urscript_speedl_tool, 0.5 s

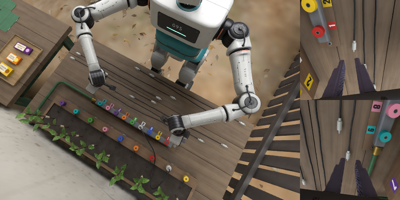R -333 946 324, -32 93 17, -53 -3 -85, 24. L 173 942 18, 30 93 -20, 48 3 88, 24. Base. Camera 1040, -2 97 24, 100 2 0

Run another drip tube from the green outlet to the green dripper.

speedl(in_tool([-0.020, -0.009, 0.091, 0.02, -0.09, -0.05]), a=5) # right
rq_move(207) # right
speedl(in_tool([0.035, 0.026, 0.075, -0.02, -0.10, 0.06]), a=5) # left
rq_move(206) # left
set_base([0.000, 0.000, 0.000])
